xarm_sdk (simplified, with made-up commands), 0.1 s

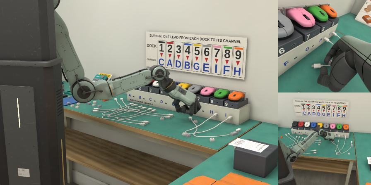R 371 -557 32, 35 -5 -94, -15 -99 -1, 6, tips 23 38 128, 24 75 131, 8 52 90, -14 48 80. Base. Camera -1298 -671 552, 95 20 -24, 21 -98 0
arm.set_servo_cartesian([371.3, -557.3, 32.4, -179.5, -20.6, -9.1])
arm.set_gripper_position(44)
arm.move_thumb(22.5, 38.3, 128.4)
arm.move_index(23.6, 74.8, 131.1)
arm.move_middle(8.1, 52.1, 89.6)
arm.move_ring(-13.5, 48.1, 79.8)
base.move(0.0, 0.0, 0.0)

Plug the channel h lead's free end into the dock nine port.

arm.set_servo_cartesian([377.2, -562.8, 31.2, -179.9, -21.0, -0.9])
arm.set_gripper_position(46)
arm.move_thumb(22.4, 38.3, 128.4)
arm.move_index(23.6, 74.6, 131.1)
arm.move_middle(8.1, 51.7, 89.2)
arm.move_ring(-13.6, 48.1, 79.9)
